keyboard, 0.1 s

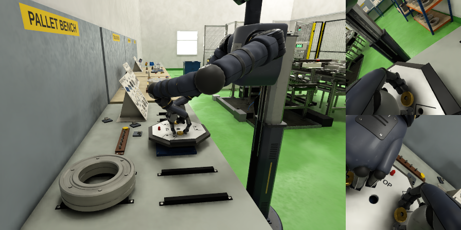R 18 384 1020, 0 100 0, -99 0 -11, 36, tips 15 21 124, 24 72 126, 6 72 125, -10 41 64, -22 39 57. L 31 382 883, -1 100 0, -98 -1 -21, 35, tips 15 -22 124, 24 -72 125, 6 -72 125, -10 -40 65, -22 -39 57. Base. Camera 463, 0 32 95, 100 0 0

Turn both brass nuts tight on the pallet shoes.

R> q11 little 0 0 1 L> q11 little 1 0 2
